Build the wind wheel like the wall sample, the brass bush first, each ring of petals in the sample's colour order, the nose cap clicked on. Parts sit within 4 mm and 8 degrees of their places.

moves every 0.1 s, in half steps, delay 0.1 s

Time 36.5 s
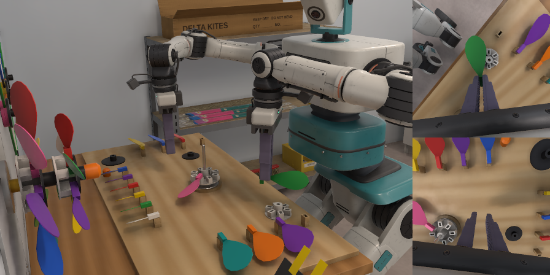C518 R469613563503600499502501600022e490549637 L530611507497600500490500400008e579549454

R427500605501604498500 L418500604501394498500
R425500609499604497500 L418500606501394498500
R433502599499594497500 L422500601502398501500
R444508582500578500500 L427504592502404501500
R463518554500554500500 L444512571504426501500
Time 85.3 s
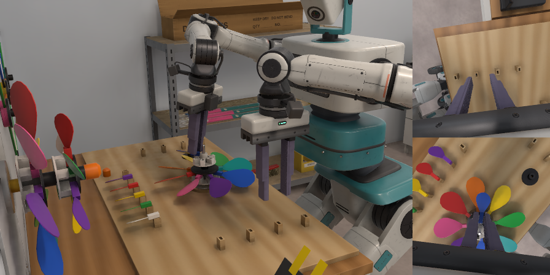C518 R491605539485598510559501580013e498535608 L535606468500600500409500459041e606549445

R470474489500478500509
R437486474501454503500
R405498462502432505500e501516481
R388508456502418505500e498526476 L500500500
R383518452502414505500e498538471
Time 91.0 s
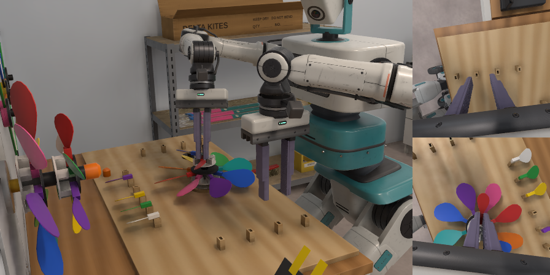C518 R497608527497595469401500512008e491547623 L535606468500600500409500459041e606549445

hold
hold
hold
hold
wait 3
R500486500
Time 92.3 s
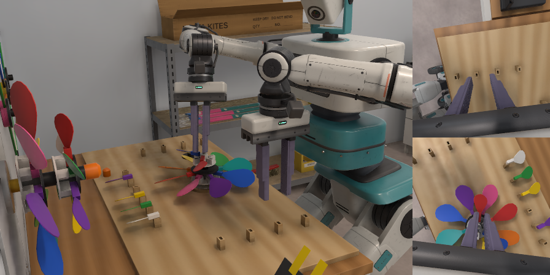C518 R493603528495595470402501519013e491544623 L535606468500600500409500459041e606549445

R390502519510562497500
R376504522510570495500
R374508523510574495500
R376520522508574495500
R390544519507564494500
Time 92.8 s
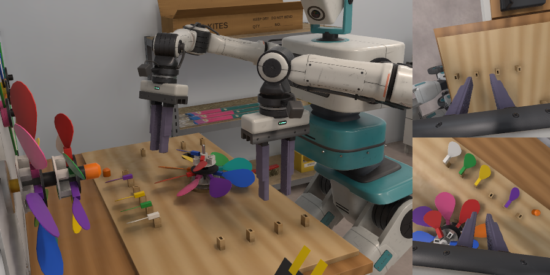C518 R462604533486598486432501573022e493545613 L535606468500600500409500459041e606549445

R411566516506552496500
R445562511503534497500
R473544505500516500500
R489522500
R498508499
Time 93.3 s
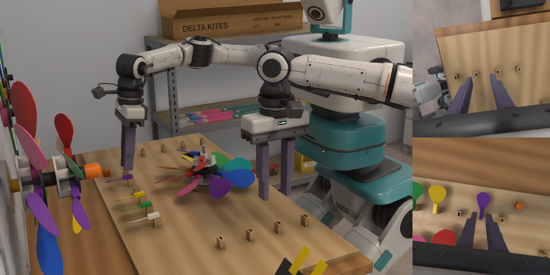C518 R445618537487599494461500592022e494553604 L535606468500600500409500459041e606549445

hold
hold
R498508499
R499516497
R501520498
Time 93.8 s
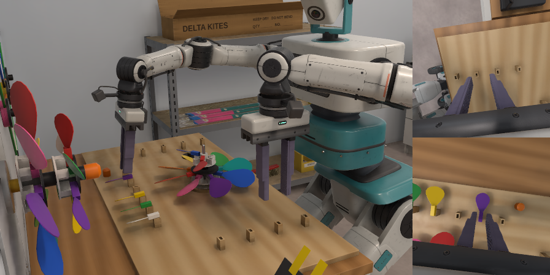C518 R445619536486599494461500592022e494554605 L535606468500600500409500459041e606549445

R500518500
R500512500
R500508500
hold
hold
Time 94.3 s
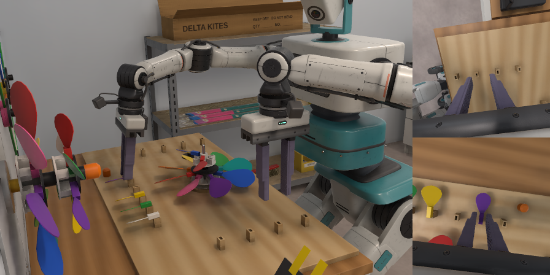C518 R445623536486599494461500592022e493555605 L535606468500600500409500459041e606549445

R500500500500500500486
hold
hold
hold
hold
hold
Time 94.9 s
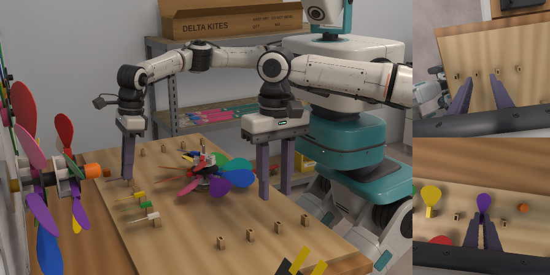C518 R445623536486599494461500592009e493555605 L535606468500600500409500459041e606549445

hold
hold
L483500504498510499500
L465500508498526499481
L435500514496546499500
L408500517494564498500e410480528
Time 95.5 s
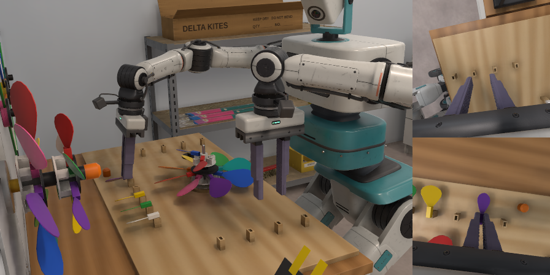C518 R445623536486599494461500592008e493555605 L530606469500600499404500472041e598548447

L390500521494576500500
L381498522492580504500
L380500524492582504500
L378502523494584504500
R500500500 L376504522493584506500
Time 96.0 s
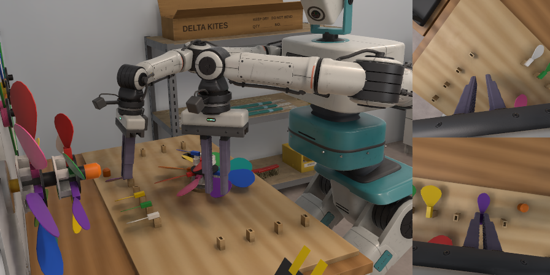C518 R445623536486599494461500592008e493555605 L499606476498600494410501544022e570546461

L380512524495580509500
L394534522495572507500
L413552517495560507500
L443552509498538506500
R500496500 L471538502498518506500
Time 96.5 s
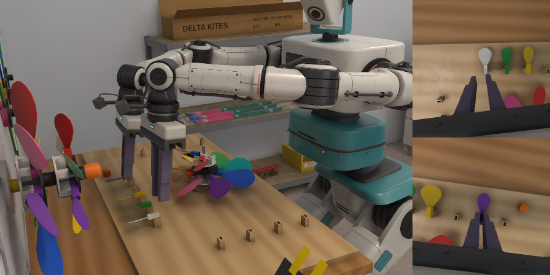C518 R445623536486599494461500592008e493555605 L471614482490599495456500590022e552553477

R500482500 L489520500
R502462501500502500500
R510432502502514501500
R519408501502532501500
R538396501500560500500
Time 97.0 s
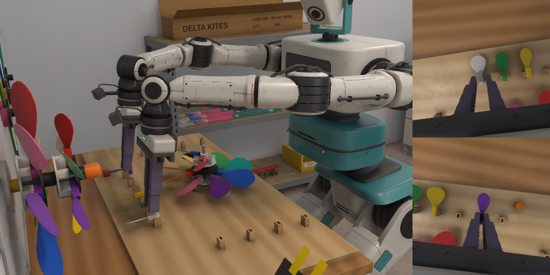C518 R446612537485599496468499595008e495548604 L469618482488599495460500592022e552555477

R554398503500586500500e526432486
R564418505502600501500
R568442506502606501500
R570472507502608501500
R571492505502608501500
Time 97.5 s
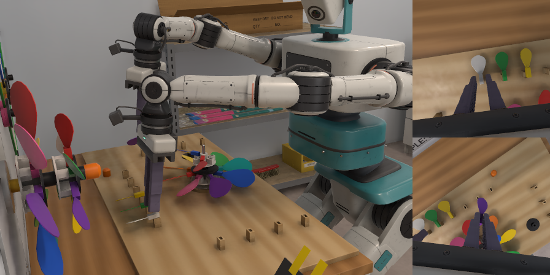C518 R462590538486599509552499586008e501534599 L469618482488599495460500592022e552555477

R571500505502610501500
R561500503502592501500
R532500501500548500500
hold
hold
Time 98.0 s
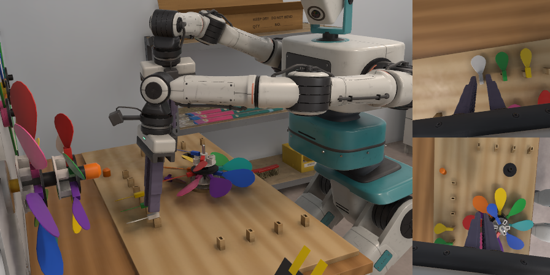C518 R476589538495598517596499529005e503533598 L469618482488599495460500592022e552555477

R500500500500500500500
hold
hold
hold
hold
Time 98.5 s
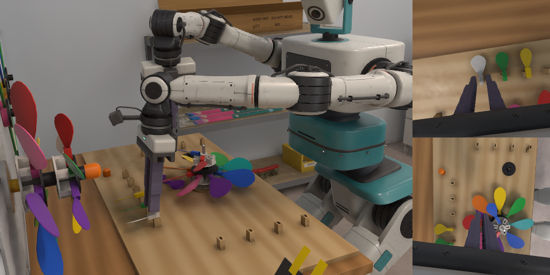C518 R476589539495598517596499529005e503533598 L469618482488599495460500592022e552555477

hold
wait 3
R494506500498516499500
R484516498496538499517
R470544495494566498500
R460576492492588499500
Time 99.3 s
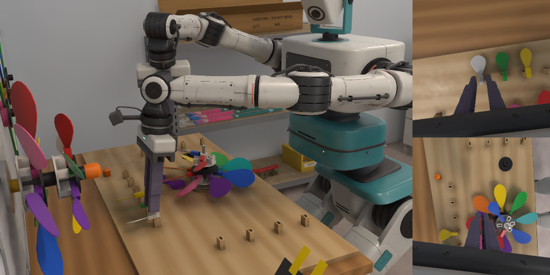C518 R473594538501599515600499501005e502537596 L469618482488599495460500592022e552555477

R460596492492590499500
R464600493491576501500
R478580496495548502500
R490552498497520501500
R496524499499506502500
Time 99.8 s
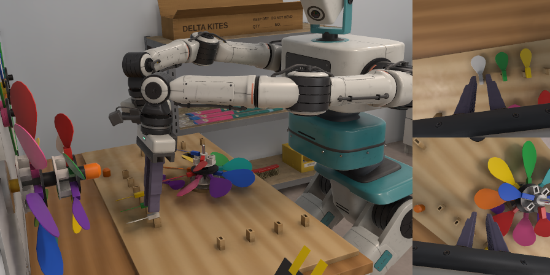C518 R465616537508599507584497446022e498549597 L469618482488599495460500592022e552555477

hold
hold
hold
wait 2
R503516499502498501500
R504534500506498502500
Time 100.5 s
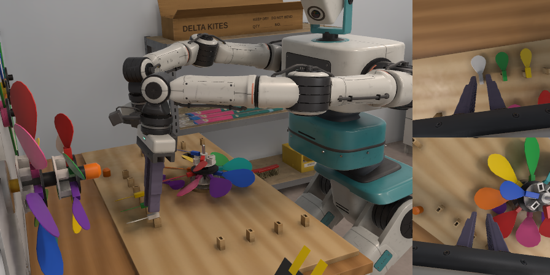C518 R465617537507599507584498446022e497550597 L469618482488599495460500592022e552555477

R506540502
R505532504
R505520508502500501500
R507510509503500499500
R509504510506500496500
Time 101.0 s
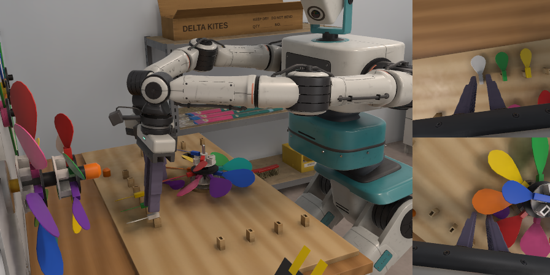C518 R467625538506599511585501447022e497553597 L469618482488599495460500592022e552555477

R508502512508500495500
R509502510508500495500
R508500512506500496500
R507500511506500496500
R505500510508500496500
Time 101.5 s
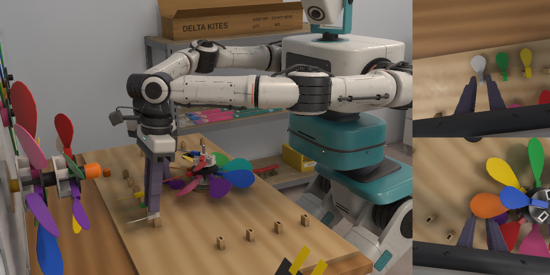C518 R469626541510598517585500447022e498554595 L469618482488599495460500592022e552555477

R505500504505500498500
hold
R500500500
R500500500500500500485
hold
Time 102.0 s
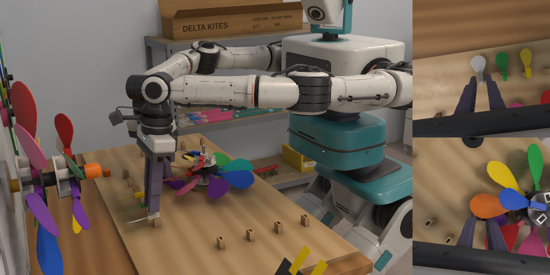C518 R470626542512597520584500447022e498554594 L469618482488599495460500592022e552555477

hold
hold
hold
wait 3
R496496500 L500496500
R489494500497500501500 L502492501502498501500
